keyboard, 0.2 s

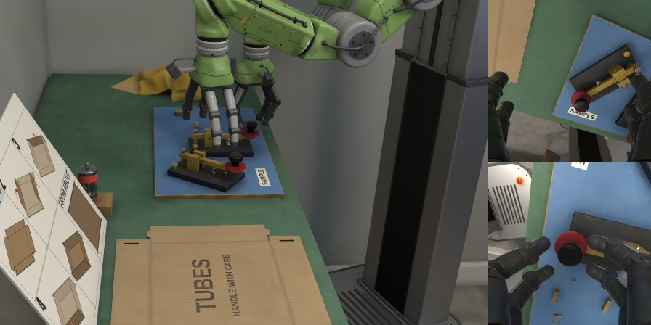R 51 616 1532, 0 100 0, -93 0 -37, 38, tips 18 -28 146, 18 27 147, -18 27 147, -18 -27 147. L -39 539 1290, 0 100 0, -45 0 89, 126, tips 18 74 147, 18 -74 147, -18 -74 147, -18 74 147. Base. Camera 705, 2 43 90, 100 -5 0

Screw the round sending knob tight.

R> r22 q6 z11 middle 0 1 0 ring 0 -1 0
